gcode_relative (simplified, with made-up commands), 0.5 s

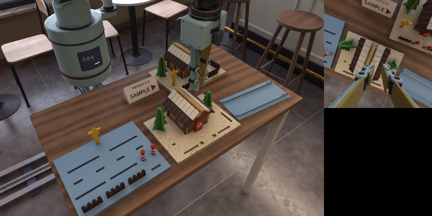R 794 162 181, 1 0 -100, -25 97 0, 23. Base. Camera 1289 -323 723, -59 40 -70, 57 82 -1

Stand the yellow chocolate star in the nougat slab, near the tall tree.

G91 G1 X-19.7 Y-86.8 Z-9.7 A0.4 B0.0 C20.8 S23.2
